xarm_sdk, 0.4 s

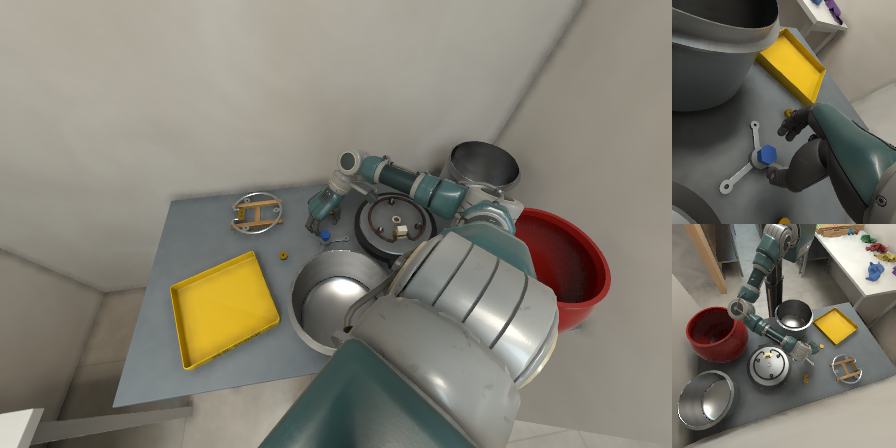R 403 -348 98, 1 0 -100, 25 97 0, 47, tips 15 16 124, 24 78 125, 7 78 125, -10 40 66, -22 39 59. Base. Head -48 56. Camera 100 -58 733, 37 -41 -83, -74 -67 0
arm.set_servo_cartesian([403.2, -347.6, 97.6, -179.8, 0.4, 165.5])
arm.set_gripper_position(412)
arm.move_thumb(15.4, 16.0, 124.2)
arm.move_index(23.6, 77.5, 125.4)
arm.move_middle(6.6, 77.5, 125.1)
arm.move_ring(-10.1, 40.3, 65.6)
arm.move_little(-21.6, 39.4, 59.3)
base.move(0.0, 0.0, 0.0)
head.move(-48.0, 55.9)

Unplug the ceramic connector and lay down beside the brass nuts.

arm.set_servo_cartesian([361.0, -381.3, 148.7, -179.9, 0.3, 138.4])
arm.set_gripper_position(348)
arm.move_thumb(15.5, 18.4, 124.2)
arm.move_index(23.6, 72.9, 125.4)
arm.move_middle(6.6, 72.8, 125.0)
arm.move_little(-20.7, 39.4, 59.4)
base.move(0.0, -0.1, 0.0)
